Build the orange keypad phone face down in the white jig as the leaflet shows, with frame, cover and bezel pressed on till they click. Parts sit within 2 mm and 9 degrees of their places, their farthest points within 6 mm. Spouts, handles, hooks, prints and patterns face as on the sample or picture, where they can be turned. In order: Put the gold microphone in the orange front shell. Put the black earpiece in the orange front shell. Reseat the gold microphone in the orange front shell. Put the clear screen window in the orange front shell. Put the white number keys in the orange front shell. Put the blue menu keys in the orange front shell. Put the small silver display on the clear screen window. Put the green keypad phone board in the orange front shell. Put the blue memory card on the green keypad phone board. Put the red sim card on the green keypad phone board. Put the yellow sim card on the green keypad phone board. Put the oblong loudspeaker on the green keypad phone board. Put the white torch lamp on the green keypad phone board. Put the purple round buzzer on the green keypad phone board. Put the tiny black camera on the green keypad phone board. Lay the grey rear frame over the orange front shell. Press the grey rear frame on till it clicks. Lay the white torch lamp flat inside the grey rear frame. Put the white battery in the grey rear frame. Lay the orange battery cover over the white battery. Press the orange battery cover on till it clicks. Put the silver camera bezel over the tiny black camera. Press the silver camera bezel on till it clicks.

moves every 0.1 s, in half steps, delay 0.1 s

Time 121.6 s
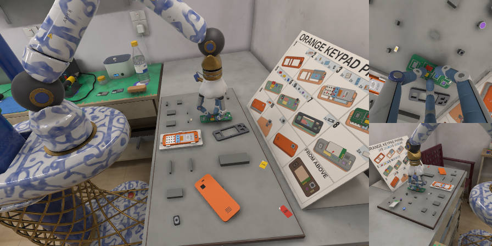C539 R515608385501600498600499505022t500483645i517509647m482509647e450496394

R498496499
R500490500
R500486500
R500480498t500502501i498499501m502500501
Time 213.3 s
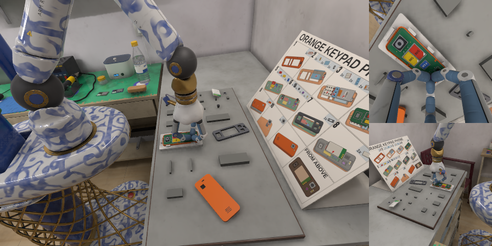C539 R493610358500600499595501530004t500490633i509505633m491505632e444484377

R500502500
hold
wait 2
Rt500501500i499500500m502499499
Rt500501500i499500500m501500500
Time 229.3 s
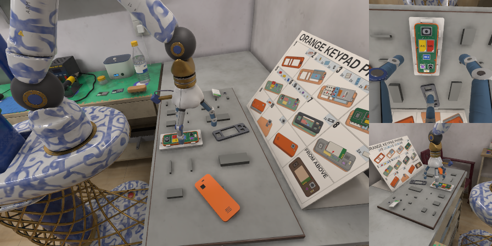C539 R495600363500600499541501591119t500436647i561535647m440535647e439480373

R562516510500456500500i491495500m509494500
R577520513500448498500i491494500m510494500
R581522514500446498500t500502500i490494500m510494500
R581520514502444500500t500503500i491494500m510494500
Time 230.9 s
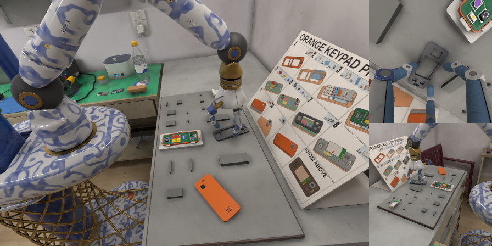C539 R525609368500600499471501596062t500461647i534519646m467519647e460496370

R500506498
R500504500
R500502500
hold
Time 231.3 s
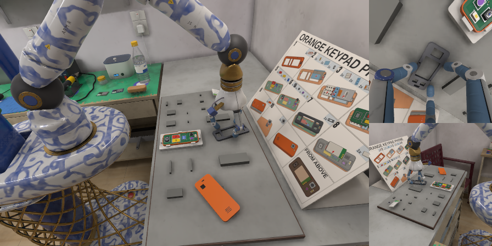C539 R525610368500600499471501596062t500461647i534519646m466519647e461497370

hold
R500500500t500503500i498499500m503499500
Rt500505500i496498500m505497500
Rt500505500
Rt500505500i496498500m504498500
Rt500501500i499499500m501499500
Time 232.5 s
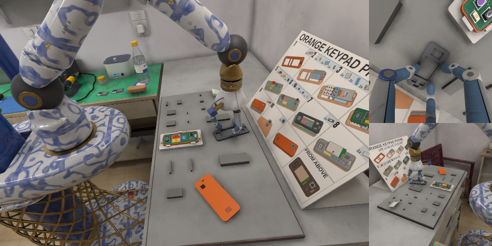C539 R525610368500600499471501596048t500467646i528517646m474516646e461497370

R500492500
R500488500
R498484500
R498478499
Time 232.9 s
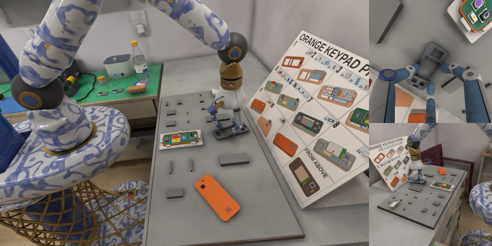C539 R525608368500600499471501596048t500467646i527517646m474516645e459496370

R493472497498500500500
R487470499498502500500
R473472498500504500500
R458476495500506500500
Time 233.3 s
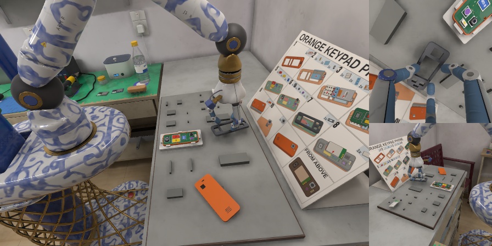C539 R523602368500600498473502596048t500467646i527517646m474516645e455491370

R441482493500510500500
R426490492500512502500
R413498489500514502500e447462502
R407506487500516500500
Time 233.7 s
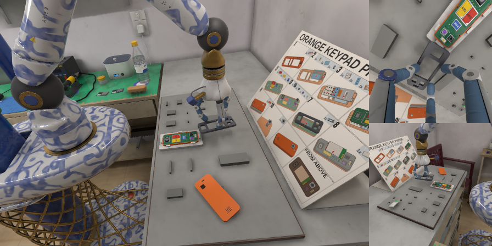C539 R509599366500600499480501598048t500467646i527517646m474516645e444482370

R409512488500516500500
R420514490500514502500
R437514492499510502500
R451514493499508502500
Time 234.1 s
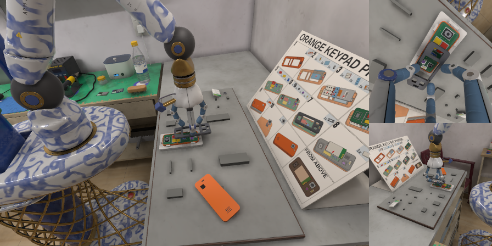C539 R490601364501600499491501600048t500467646i527517646m474516645e435477368

R468512495500506502500
R481508498
R492504500
hold
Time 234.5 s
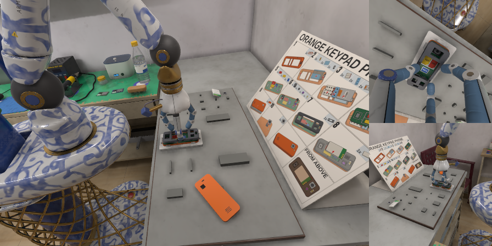C539 R484604363500600499495501600048t500467646i527517646m474516645e433476368

hold
hold
hold
R500502500500498500500
R500506500
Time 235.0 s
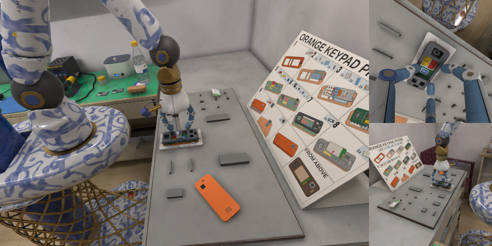C539 R484604363500600499494501600048t500467646i527517646m474516645e434476368

R500506500
R502504500
R500504500
R500502500
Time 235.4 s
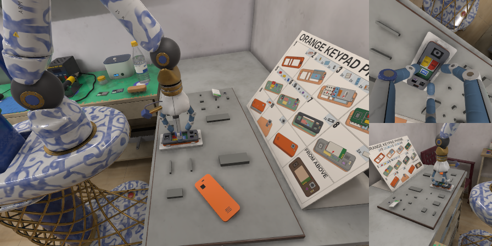C539 R484605363500600499494501600047t500467646i527517646m474516645e435477368

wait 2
Rt500501500i500499500m500499500
Rt500499500i502501500m497501500
Rt500496500i505502501m494502501
Rt500495500i505502501m493503501
hold
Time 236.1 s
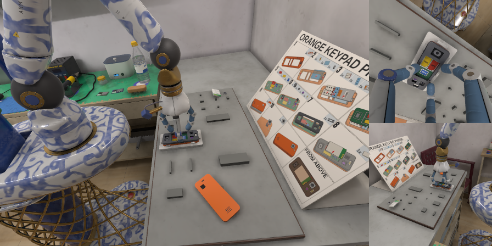C539 R484605363500600499494501600053t500465646i530518646m471517646e435477368

hold
hold
R500498500
hold
R500496500
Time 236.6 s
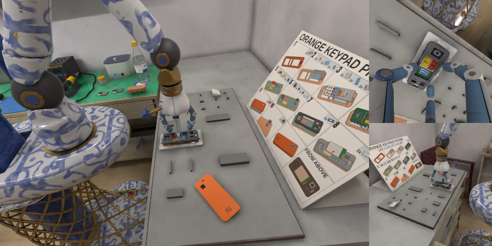C539 R484605363500600499494501600059t500462646i532518647m468519646e435477368

R500494500
R500492500
R500492500
R500494500
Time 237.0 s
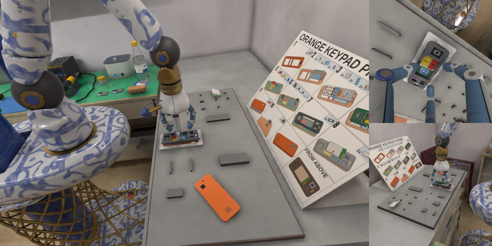C539 R484604363500600499494501600059t500462646i532518647m467519646e433476368

hold
hold
hold
R500500498500498500500t500494500i506503500m495503500
R501500494500496500500t500489500i511506500m490506500
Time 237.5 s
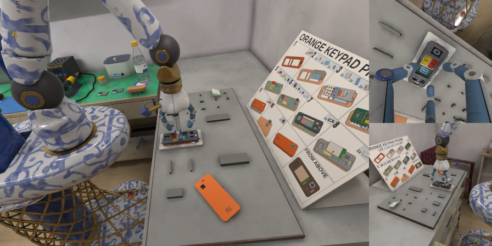C539 R484603363500600499494501600059t500462646i532519647m467519646e433476368

R502500491500494500500t500484500i515508500m486508500
R503500487500490500500t500485500i514508500m486508500
R504500483500486500500
R505500476500482500500
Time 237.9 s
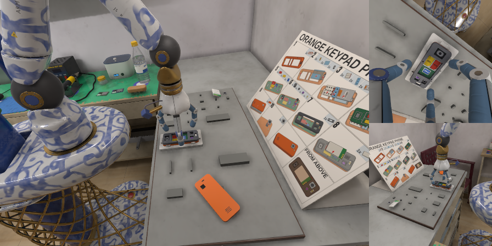C539 R484603361500600499487501599094t500445646i548527647m453527647e434476366

R506500474500480500500
R506502474500480500500
R505502478500484500500
R503500485500488500500
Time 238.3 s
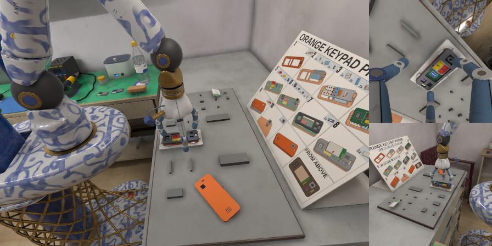C539 R486604356499600499473501596100t500442646i550529647m450529647e435477363

R502500491500492500500
R503500493498496500500
R501502496498498500500
R500504500
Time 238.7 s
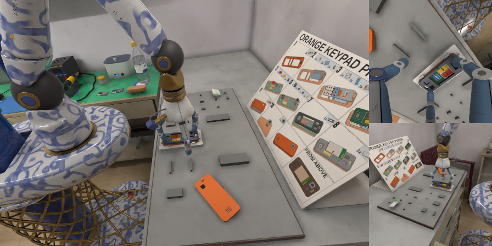C539 R486604354499600499468501595100t500442646i550529647m450529647e436477363

R500506500
R500506500
R500506500
R498508500
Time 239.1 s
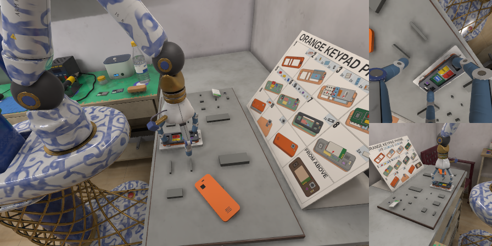C539 R486605354499600499468501595100t500442646i550529647m450529646e437477363

R500512500
R500514500500500500500
R500518500
R498522500i499500501m500500501
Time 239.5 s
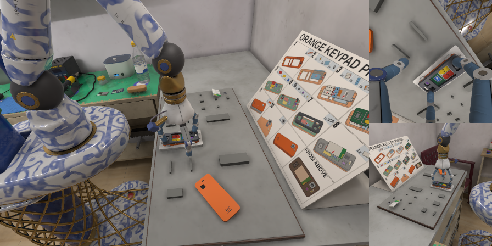C539 R486605354499600500468500595100t500442646i551529646m450529646e437478362

R498524500i499500501
R498526500
R500528500m500500502
R498530500i498500502
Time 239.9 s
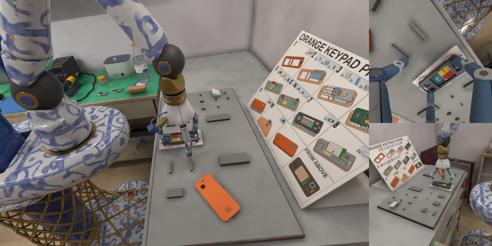C539 R486606354499600501468499595101t500442646i551529645m450529645e438478361

R498530500i498500503
hold
R498526500m500500503
R498522500i497500503
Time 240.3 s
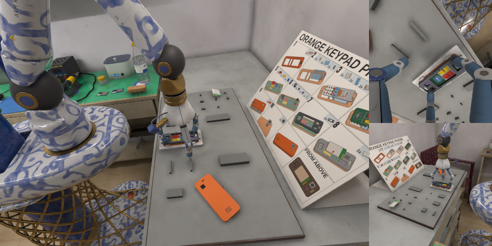C539 R486606354499600502468498595101t500442646i551529646m450529646e438478361

R498514500m499500503
R498508500
R498502500i498500502
R498496500
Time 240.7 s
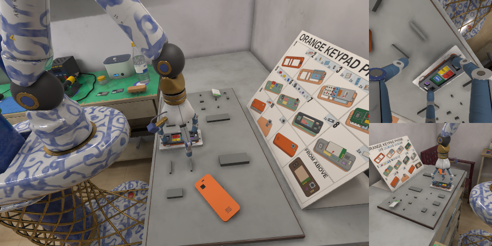C539 R486605354499600501468499595100t500442646i550529648m450529648e437477361

R500492500
R500488500i500500499m500500499
R500490500i501500498m501500498
R500494502
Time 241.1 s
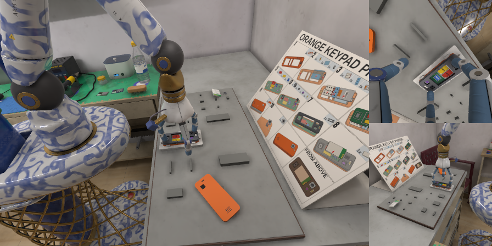C539 R486603354499600499468501595099t500442646i549529648m449529648e435477362

hold
hold
hold
R502498500502504501500
